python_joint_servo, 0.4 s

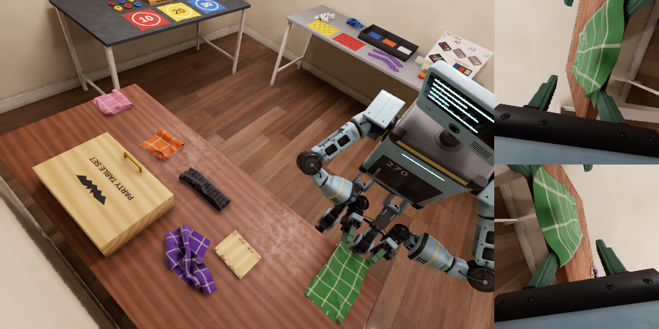R joints 82 23 -118 116 -41 -95 18, 438 -34 29, 97 22 -11, 11 1 99, 61. L joints 60 37 -94 120 -55 -76 8, 440 81 30, 97 -21 -10, -11 -1 -99, 61. Torso joints 403. Base. Camera 1169 -207 1005, -57 -30 -76, -64 75 19
right.servo_j([1.437, 0.394, -2.066, 2.033, -0.718, -1.663, 0.319])
right.gripper.move(0.061)
left.servo_j([1.047, 0.639, -1.635, 2.096, -0.953, -1.331, 0.134])
left.gripper.move(0.061)
torso.move(0.403)
base.move(0.000, 0.000, 0.000)

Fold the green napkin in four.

right.servo_j([1.431, 0.393, -2.068, 2.022, -0.723, -1.659, 0.326])
right.gripper.move(0.056)
left.servo_j([1.042, 0.635, -1.635, 2.084, -0.959, -1.328, 0.141])
left.gripper.move(0.055)
